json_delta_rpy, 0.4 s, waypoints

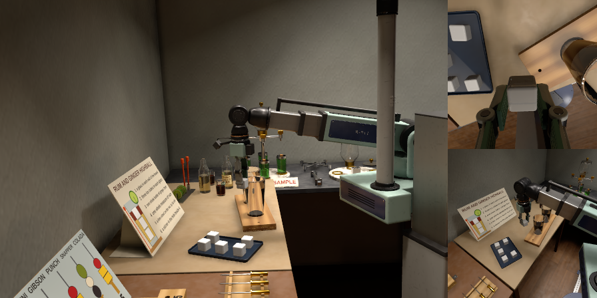R 230 557 195, -1 0 -100, 73 -68 -1, 32. Base. Camera -1237 1023 614, 95 -26 -20, -28 -96 -6

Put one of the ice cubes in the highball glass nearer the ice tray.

{"arm": {"position": {"x": 80.8, "y": -69.4, "z": 15.1}, "rotation": {"roll": -0.2, "pitch": -0.3, "yaw": 0.0}, "grip": 0.22}, "base": {"forward": -0.2, "left": 0.1, "turn_left": 0.0}}
